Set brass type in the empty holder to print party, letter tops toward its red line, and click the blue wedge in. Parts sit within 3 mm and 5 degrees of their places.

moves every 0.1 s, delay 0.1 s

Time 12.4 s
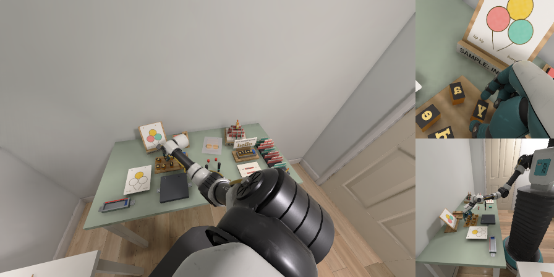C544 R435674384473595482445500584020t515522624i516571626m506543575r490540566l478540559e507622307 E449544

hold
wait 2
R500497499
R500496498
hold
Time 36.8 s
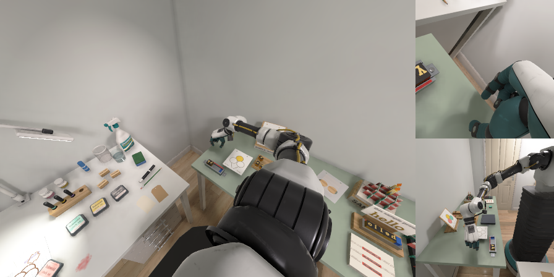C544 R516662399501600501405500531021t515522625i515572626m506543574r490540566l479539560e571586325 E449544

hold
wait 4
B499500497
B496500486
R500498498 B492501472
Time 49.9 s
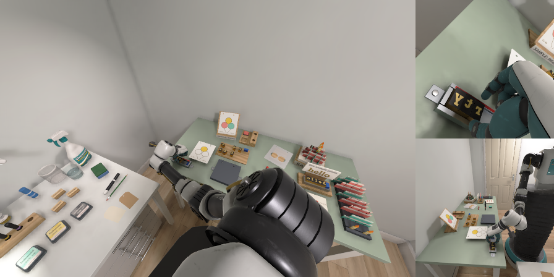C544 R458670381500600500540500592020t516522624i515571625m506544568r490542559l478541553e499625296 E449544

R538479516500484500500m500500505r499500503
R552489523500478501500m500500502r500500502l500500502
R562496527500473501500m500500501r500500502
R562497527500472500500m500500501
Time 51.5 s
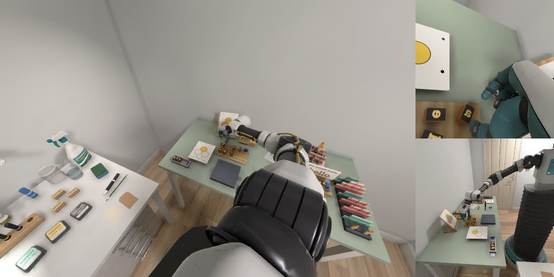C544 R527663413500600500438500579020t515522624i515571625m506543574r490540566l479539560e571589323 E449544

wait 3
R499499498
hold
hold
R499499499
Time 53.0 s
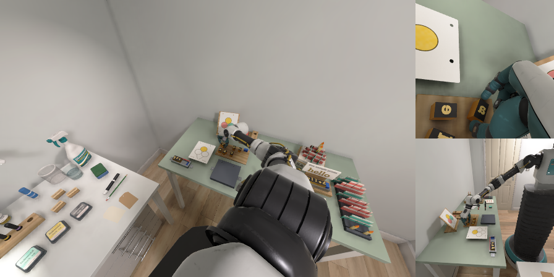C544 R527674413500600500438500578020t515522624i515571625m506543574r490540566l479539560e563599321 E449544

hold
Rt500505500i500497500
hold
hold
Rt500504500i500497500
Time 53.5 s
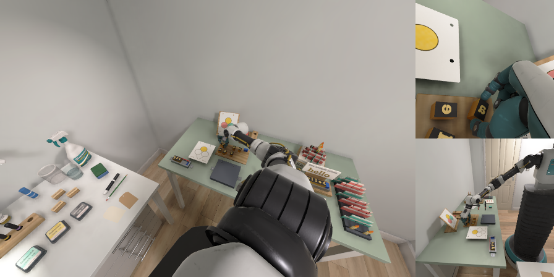C544 R527674413500600500438500578015t515526624i515569625m506543574r490540566l479539560e563599321 E449544

Rt500504500i500497500
Rt500501500
Rt500503499l500500499
Rt501508498i501493498m500500498r500500498l500500498
R499497499t501513496i501489497m500500497r500500497l501500497
R499491499t501512497m500500497r500500497
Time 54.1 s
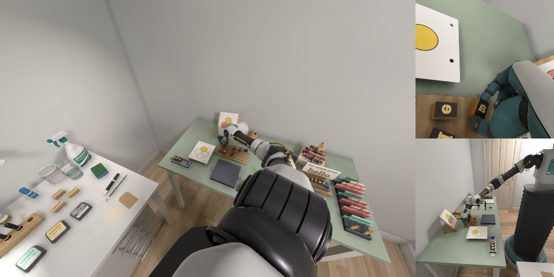C544 R527674413500600500438500578012t515528624i516567625m506543573r490540565l479539559e563599321 E449544

R498483498500501500500t501512497i501489497m500500497r500500497l501501497
R492474495500504500500m500500497r500500497
R484470490500507500500m500500497r500500497l500500498
R472477483500512500500m500500497r500500497l500500498
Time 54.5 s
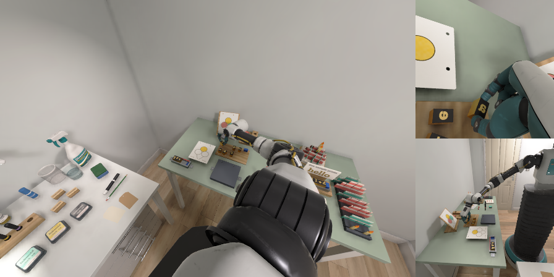C544 R525667412500600500441500581011t515529624i515567625m507543569r490540561l479540555e567596321 E449544

R462488479500517500500
R453496475500522501500m500500497r500501497l500501498
R445497472500526500500
R439497469500529500500
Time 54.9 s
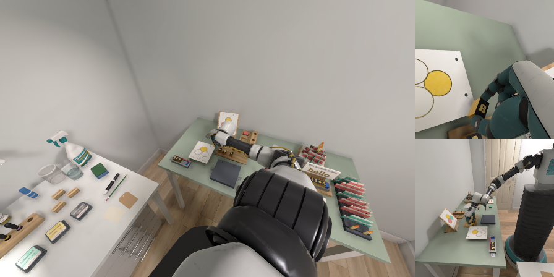C544 R509663404500600500462500593011t515529624i515567625m507543566r491540558l479540553e567600317 E449544

R437497468500529500500m500501498r499501499l500501499
R436498467500529500500
R436499467500530500500
R439499468500529499500m500501499r500501499l500501499
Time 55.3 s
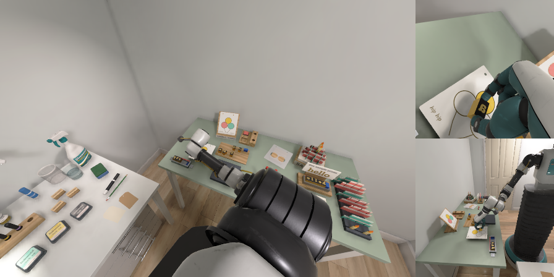C544 R482663390499600500508500600012t515529624i515567625m507544563r490541557l478541552e531626303 E449544

R441499469500527499500
R451498474500522499500
R468499483500514499500
R484500491500508500500
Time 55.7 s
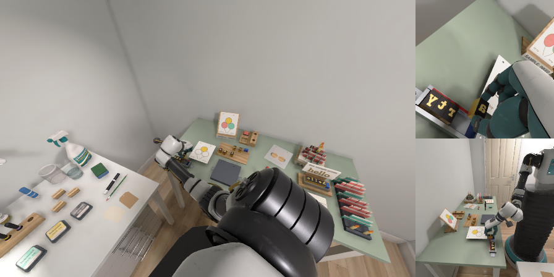C544 R464663380500600500536500593012t515529624i515567625m507545563r490542556l478542551e508628296 E449544

R495500496500503500500
hold
hold
hold
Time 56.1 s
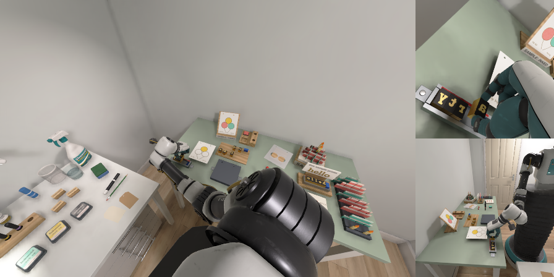C544 R461663379500600500541500591012t515529624i515567625m507545563r490542556l478542551e502627295 E449544

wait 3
R502498499
hold
hold
Rt500511497i502488497r500501499
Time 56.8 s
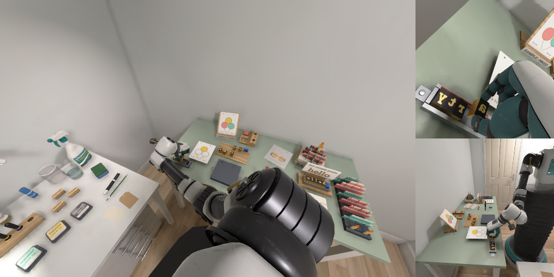C544 R462663379500600500540500592012t515529624i515567625m507545563r490542556l478542551e502627295 E449544

hold
R500498499
R501503498
R501510497501499500500
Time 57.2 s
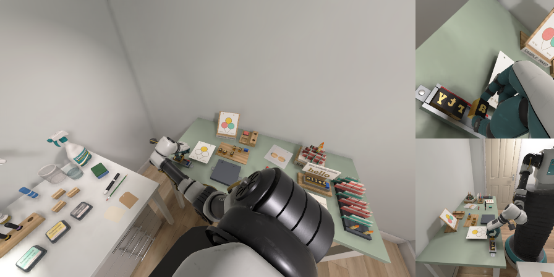C544 R462663379500600500540500592012t515529624i515567625m507545563r490543556l478542551e502627295 E449544

R501514496
R501514497
R500508498
hold
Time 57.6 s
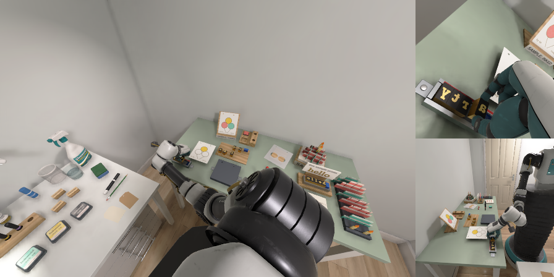C544 R462669379500600501539499592012t514529624i515567625m507545563r490543555l478542551e503628293 E449544

R500498499
R500498499500499500500
hold
hold
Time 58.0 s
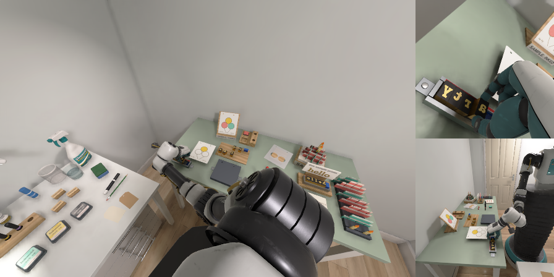C544 R462670379500600500539500592012t514529624i515567625m507545563r490543555l478542551e504628293 E449544

R500498499500501500500
R500499499500504500500
R500500499500504500500
R499501499
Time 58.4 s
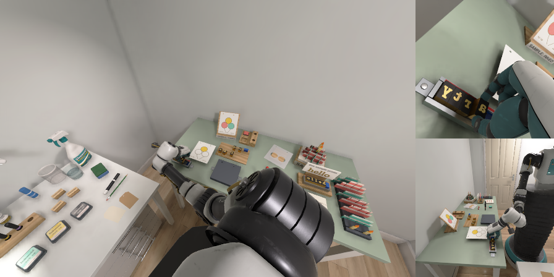C544 R462670379500600500542500591012t514529624i515567625m507545563r490543555l478542551e503627293 E449544

R499502499500501500500
R499502499
R499503499
R499503499
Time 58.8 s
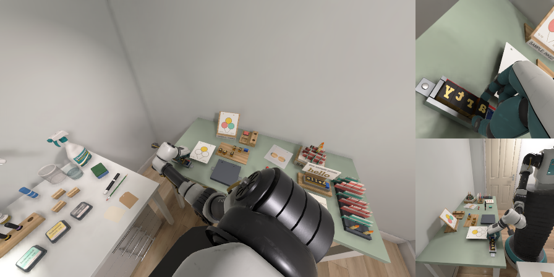C544 R462672379500600500543500590012t514529624i515567625m507545563r490543555l478542551e502627293 E449544

R499502499
R500500499
hold
hold
Rt501506499i501494499
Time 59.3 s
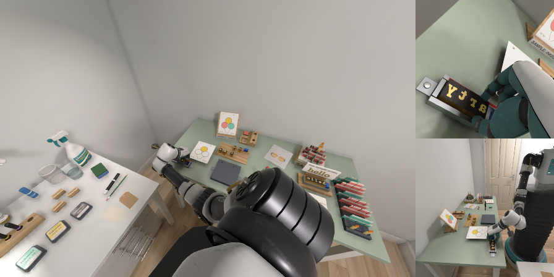C544 R461673379500600500543500590012t514529624i515567625m507545563r490543555l478542551e502627294 E449544

Rt500501500i500499500
Rt500498500i500502500
Rt500497500i500503500
R500499499
hold
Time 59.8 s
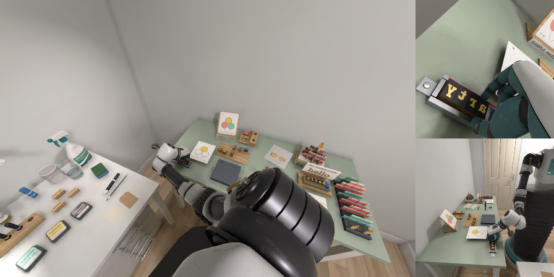C544 R462673379500600500543500590016t514526624i515570625m507545563r490543555l478542551e502627294 E449544

Rt501497500m500499505r500498503l500500502
Rm500498507r500498506l501498505
R500494498m500498507r500499504l500498503
R500486498m500500506r500499507l501498505
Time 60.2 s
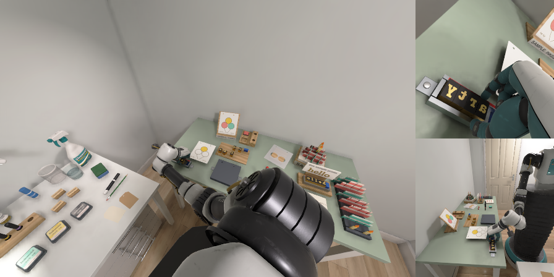C544 R462673379500600500543500590018t515524624i515570625m507543568r490541560l478541554e502627294 E449544

R506478500500501500500t500499500i500501500m500500505l500500503
R517471504499503498500
R533473509498505496500r500500502l500500502
R551483514497508494500
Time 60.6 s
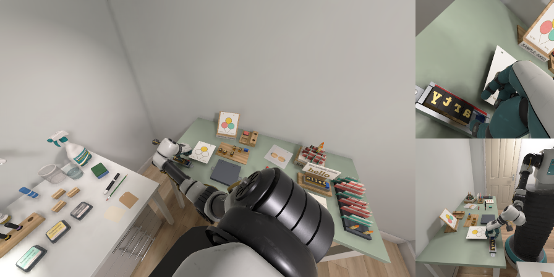C544 R466665380502600499545500589020t515523624i515571625m507543574r490540565l478540558e504627295 E449544

R565494517495511492500
R570498519495512491500
R570498519494512492500
R571498519494512492500
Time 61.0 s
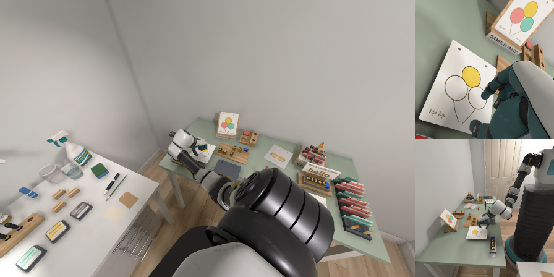C544 R492663387511599492558500582020t515523624i515572625m507543574r490540566l478540559e517625304 E449544

R570498519494512492500
R568498519494511492500
R560498516494510493500
R543498511496507495500
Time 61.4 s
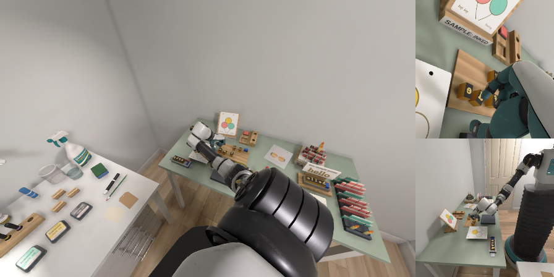C544 R520663395520596480570500571020t515523624i515572625m507543574r490540566l478540559e531619314 E449544

R524498506498504498500
R509498502
hold
R499498498500500499500
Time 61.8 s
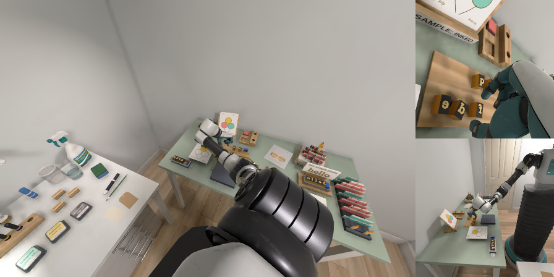C544 R529662397521595477574500567020t515523624i515572625m507543574r490540566l478540559e536615318 E449544

hold
R500499499
hold
hold
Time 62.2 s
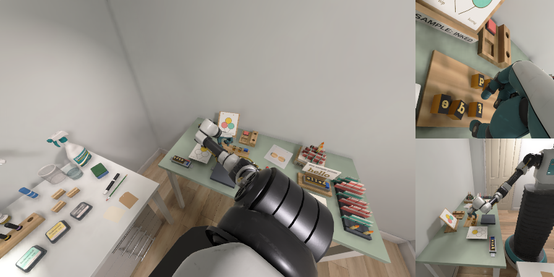C544 R529663397522595476574500567020t515523624i515572625m507543574r490540566l478540559e536615318 E449544

R499502499
R499508499
R499518499
R500524500
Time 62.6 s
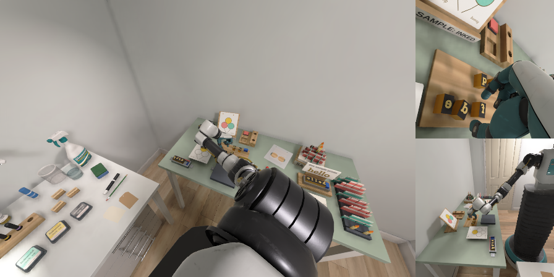C544 R529665397522595476574500567020t515523624i515572625m507543574r490540566l478540559e535616318 E449544

R500523499
R500516499
R500507499
hold
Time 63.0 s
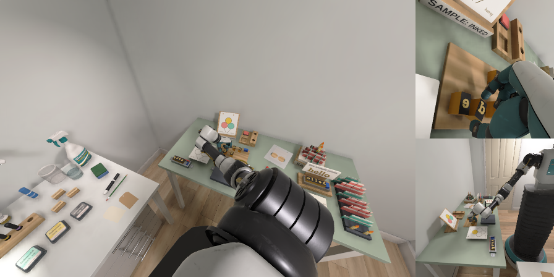C544 R529674397522595476574500567020t515523624i515572625m507543574r490540566l478540559e531617317 E449544

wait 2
Rt500505500i499496500
hold
Ri500496500
Rt500504500i500495500
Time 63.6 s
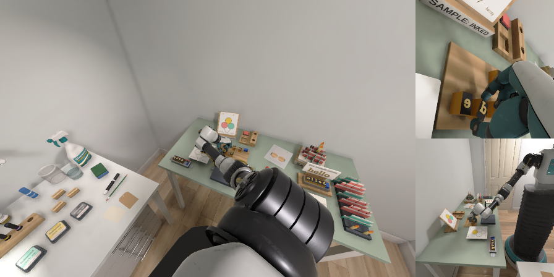C544 R529674397522595476574500567015t515526624i515569625m507543574r490540566l478540559e530617317 E449544

Rt500504500
Rt500502499i500498499
Rt500507498i501493498m500501498r500501498l501500499
Rt501512497i502489497m500500497r500500497l501500497
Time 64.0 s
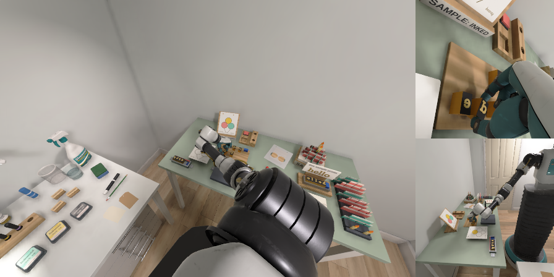C544 R529674397522595476574500567013t515527624i515567625m507543574r490540566l478540559e530617317 E449544

R500494499t501512497i502488497m500500497
R499487499t501512497m500500497r500500497
R498478498500498500500t501512497m500500497r500500497l500500498
R495470497500493500500m500500497l500500498
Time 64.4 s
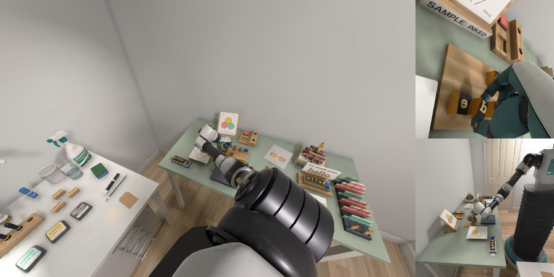C544 R529672397522595476574500568012t515528624i515566625m507544570r490540562l479540556e531617317 E449544

R491471495500485500500m500500497r500500497l500501498
R484481492500475500500
R479492490500468500500m500500497r500501497l500501498
R476497490500464500500
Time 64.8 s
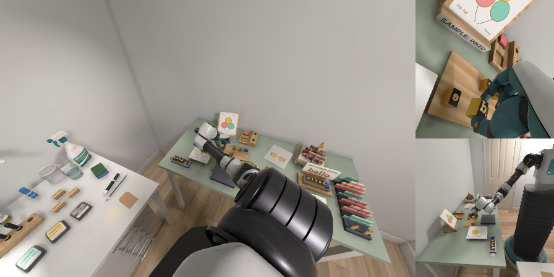C544 R523663395528595484549500587012t515528624i515566625m507544566r491540559l479541553e541619312 E449544

R475498490500462500500m500500497l500501498
R476498490500462500500m500501498r499501499
R476498489500462500500
R476499489500463500500
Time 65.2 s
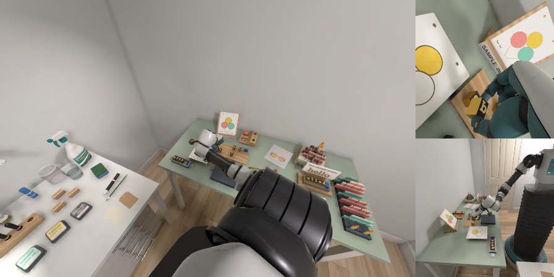C544 R515663393533595499504500600012t515528624i515566625m507544564r490541557l478542552e549620307 E449544

R476499490500463501500m500501499r500501499l500500499
R477498490500462501500
R477498490500461501500
R477499490500461500500
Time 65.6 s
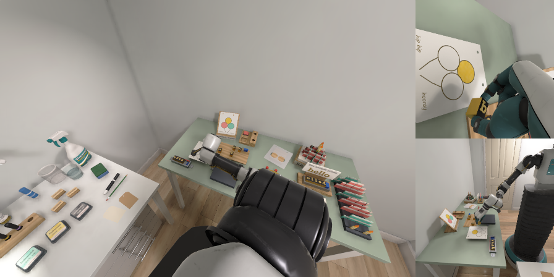C544 R505663389529594515454500589013t515528624i515566625m507545563r490542556l478542551e559617304 E449544

R477499490499462500500
R477499491499462500500
R477498491499462501500
R478498492500462501500
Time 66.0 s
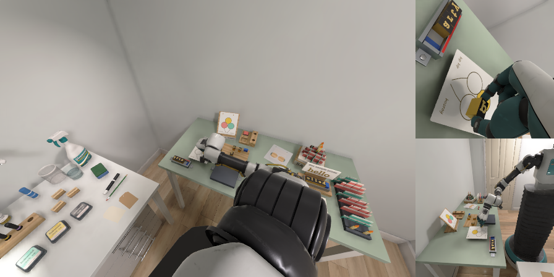C544 R496663386518594528415501552013t515528624i515566625m507545563r490542556l478542551e566611306 E449544

R479498492500462501500
R479499493499463500500
R478499493499462500500
R477498493499462500500
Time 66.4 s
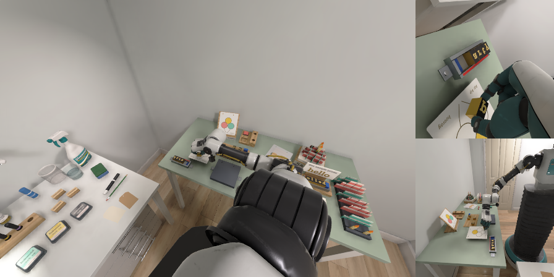C544 R486663383500595533400501496013t515528624i515566625m507545563r490542556l478542551e565606314 E449544

R477497493499461500500
R477498493499461500500
R477498493500461501500
R478498493500462501500
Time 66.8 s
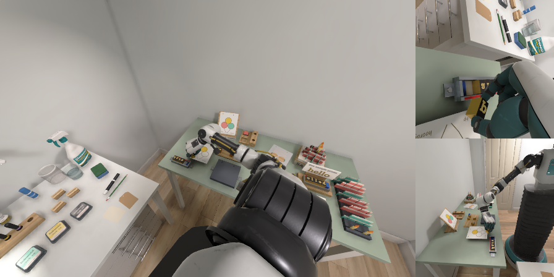C544 R476663380483595527416501446013t515528624i515566625m507545563r490542556l478542551e551610319 E449544

R478497493500463500500
R479497493500465500500
R482499494500471499500
R489500496500480499500
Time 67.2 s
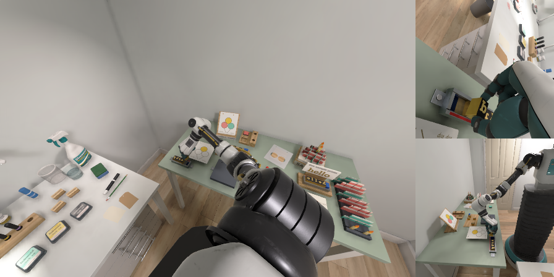C544 R468663377472594516450500413013t515528624i515566625m507545563r490542556l478542551e529611323 E449544

R494500497500489499500
hold
R500499498500499500500
R501498499
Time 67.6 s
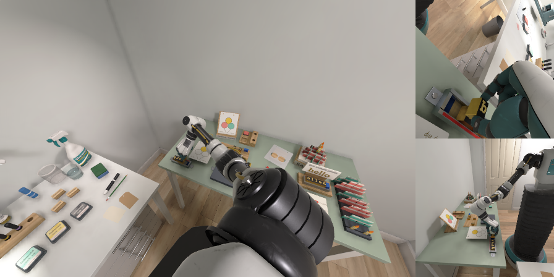C544 R466664377471595513460500409013t515528624i515566625m507545563r490542556l478542551e523610324 E449544

hold
R500499499
R502504498500502500500
R503510498500503500500
R504513498
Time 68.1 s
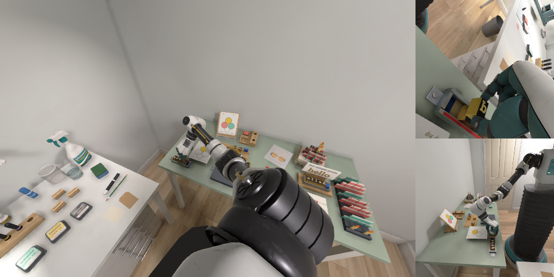C544 R466665377471595513459500409013t515528624i515566625m507545563r490542556l478542551e523610324 E449544

R501513498
R500508498
hold
Rt502512497r500501500
